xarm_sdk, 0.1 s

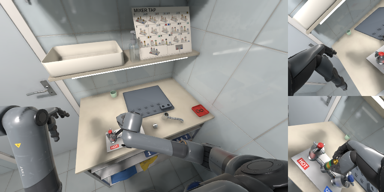R 478 8 123, 3 2 -100, 95 31 3, 21, tips 17 27 124, 25 64 125, 6 63 124, -13 42 57. L 468 267 272, 0 0 -100, -100 0 0, 96, tips 17 13 122, 29 -106 123, 6 -107 125, -18 -107 121. Base. Camera 130 -22 682, 71 -19 -68, -26 -96 0
right.set_servo_cartesian([477.6, 8.3, 123.1, 178.1, -0.3, 108.2])
right.set_gripper_position(182)
right.move_thumb(17.2, 26.6, 123.6)
right.move_index(25.0, 64.0, 124.9)
right.move_middle(5.6, 63.3, 124.4)
right.move_ring(-13.5, 42.1, 56.8)
left.set_servo_cartesian([467.7, 267.0, 272.1, 179.9, -0.2, -90.0])
left.set_gripper_position(850)
left.move_thumb(16.9, 12.7, 122.0)
left.move_index(29.1, -106.0, 123.5)
left.move_middle(5.6, -106.9, 124.6)
left.move_ring(-18.0, -107.0, 121.0)
base.move(0.0, 0.0, 0.0)

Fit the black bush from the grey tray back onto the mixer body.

right.set_servo_cartesian([477.9, 8.2, 123.0, 178.1, -0.3, 108.2])
right.set_gripper_position(54)
right.move_thumb(18.7, 42.6, 119.5)
right.move_index(24.1, 55.5, 122.4)
right.move_middle(5.6, 56.1, 121.6)
right.move_ring(-13.2, 41.3, 57.3)
left.set_servo_cartesian([467.7, 266.7, 271.8, 179.9, -0.1, -90.0])
